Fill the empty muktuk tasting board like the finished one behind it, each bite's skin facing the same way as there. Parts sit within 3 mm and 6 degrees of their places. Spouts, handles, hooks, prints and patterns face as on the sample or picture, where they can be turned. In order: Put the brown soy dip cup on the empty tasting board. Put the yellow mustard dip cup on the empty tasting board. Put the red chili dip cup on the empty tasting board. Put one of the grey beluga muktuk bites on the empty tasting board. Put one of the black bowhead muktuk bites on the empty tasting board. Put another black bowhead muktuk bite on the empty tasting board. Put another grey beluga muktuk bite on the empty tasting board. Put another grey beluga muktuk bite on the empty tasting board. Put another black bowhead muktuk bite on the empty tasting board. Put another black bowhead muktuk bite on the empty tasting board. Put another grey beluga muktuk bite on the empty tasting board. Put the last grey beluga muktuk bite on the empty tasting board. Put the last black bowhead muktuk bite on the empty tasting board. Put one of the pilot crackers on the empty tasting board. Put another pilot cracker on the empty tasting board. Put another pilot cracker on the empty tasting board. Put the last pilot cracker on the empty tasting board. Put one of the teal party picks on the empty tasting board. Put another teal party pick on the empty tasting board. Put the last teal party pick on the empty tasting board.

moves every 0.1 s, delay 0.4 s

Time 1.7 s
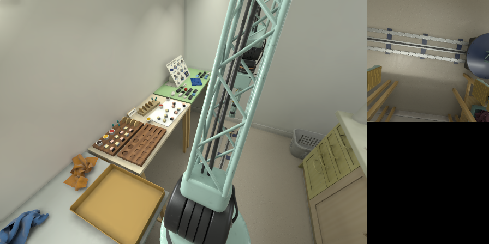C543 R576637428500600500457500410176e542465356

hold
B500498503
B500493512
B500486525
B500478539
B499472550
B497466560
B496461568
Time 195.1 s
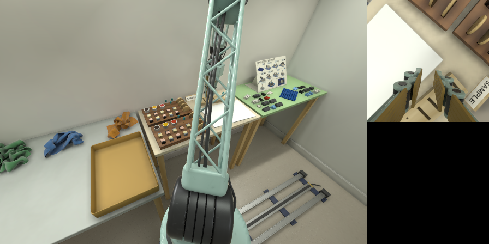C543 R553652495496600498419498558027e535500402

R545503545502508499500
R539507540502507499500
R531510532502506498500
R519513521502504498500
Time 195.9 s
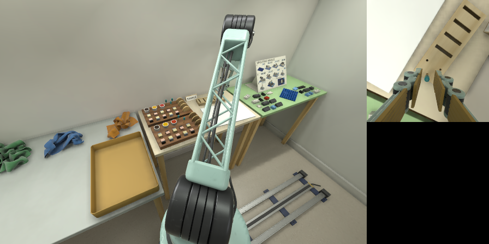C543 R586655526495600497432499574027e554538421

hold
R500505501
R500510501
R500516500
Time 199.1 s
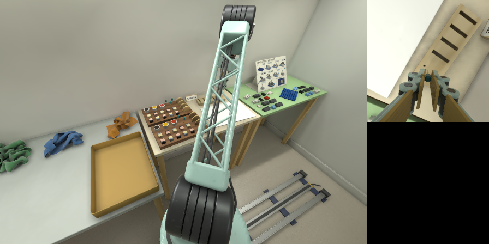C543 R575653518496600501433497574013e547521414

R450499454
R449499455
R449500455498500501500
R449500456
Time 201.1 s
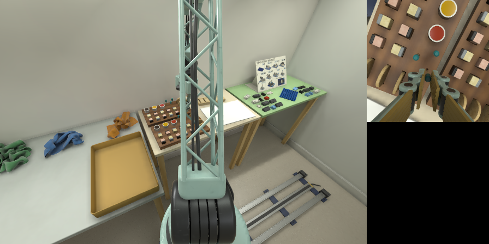C543 R502658455497600502433496574013e505478383

R500511500
R500511500
R501511500
R501509500
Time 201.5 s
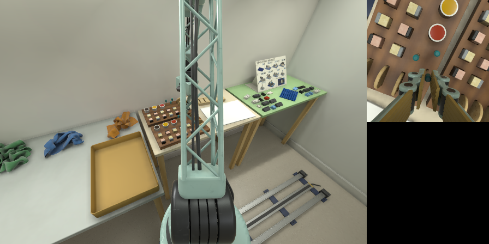C543 R502660455496600502433496574013e506479385

R501506500
hold
R500501500
hold
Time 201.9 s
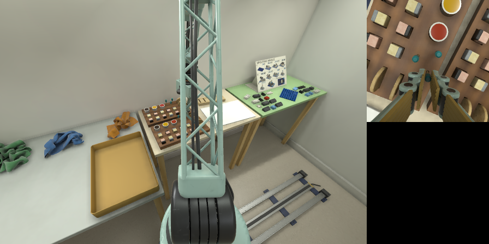C543 R502665455496600502433496574013e506482387

hold
R499501500500500500514
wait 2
R500501500
hold
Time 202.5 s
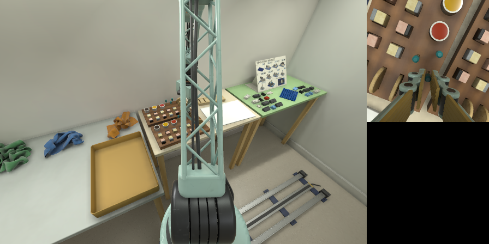C543 R503666455496600502433496574013e506482388

hold
hold
hold
hold
hold
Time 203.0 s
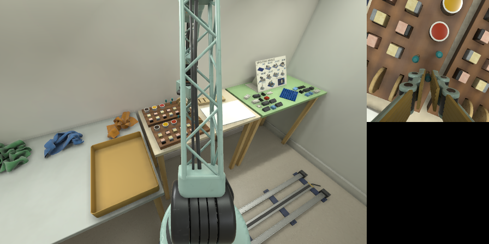C543 R502666455496600502433496574020e506483388

R500497500
R500491500
R500478498
R500465495500500500540
R500455484500500500540
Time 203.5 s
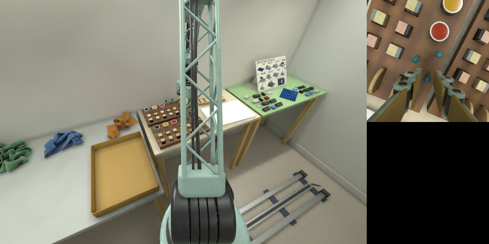C543 R502666455496600502433496574027e506482388

R500451472499500499540
R500451457498500498540
R499455448498500497540
R499467447497500498540
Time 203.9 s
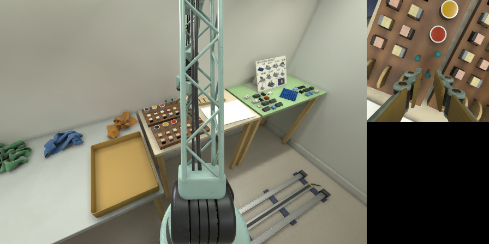C543 R502653452496600503433495574034e506474378

R500480454497500498540
R500493471496500499540
R500498484497500499540
R500500494497500499540
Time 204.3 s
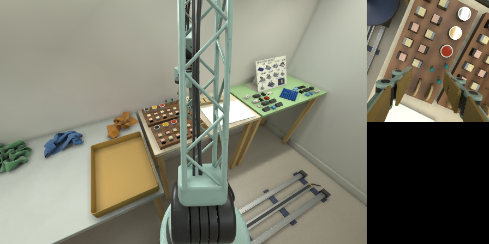C543 R502635433499600503433497574080e505460356

R500501498498500500540
R499500500499500500539
hold
hold
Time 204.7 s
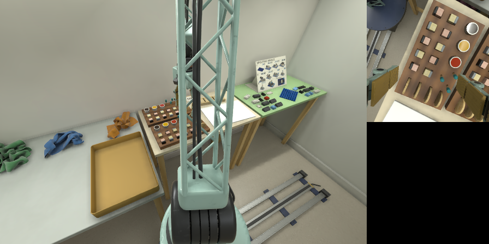C543 R502633425500600501433499574137e504457349

hold
hold
R501501500
hold
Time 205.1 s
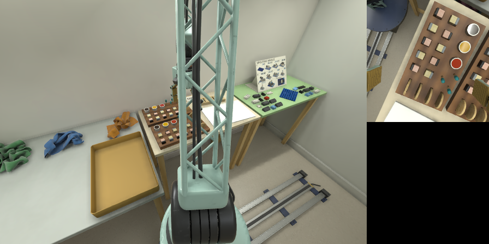C543 R502633425500600501433500575176e504457350

hold
R500500499
hold
hold
hold
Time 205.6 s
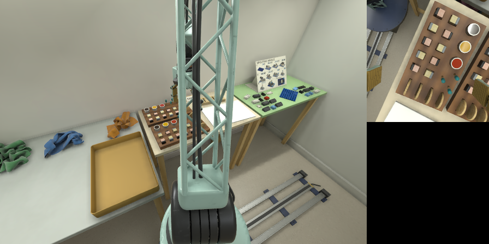C543 R502633425500600500433500574176e504457350

hold
hold
hold
hold
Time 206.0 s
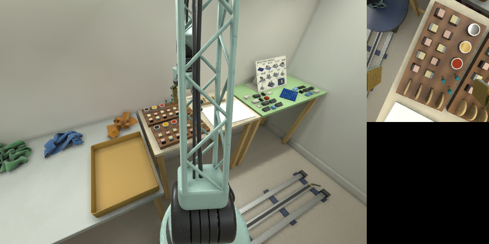C543 R502633424500600500433500574176e504457350

hold
hold
hold
hold
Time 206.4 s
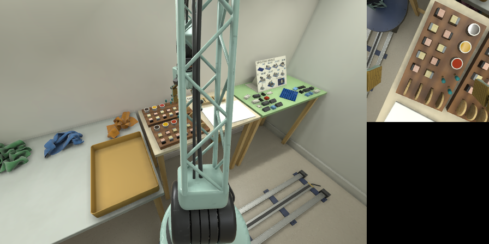C543 R502633424500600500433500574176e504457350

hold
hold
hold
hold
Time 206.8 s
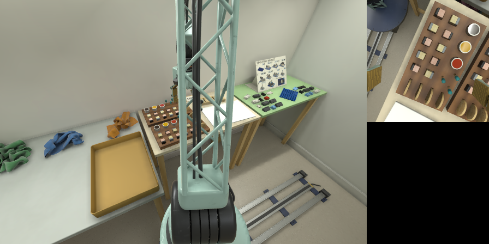C543 R502633424500600500433500574176e504457350

done
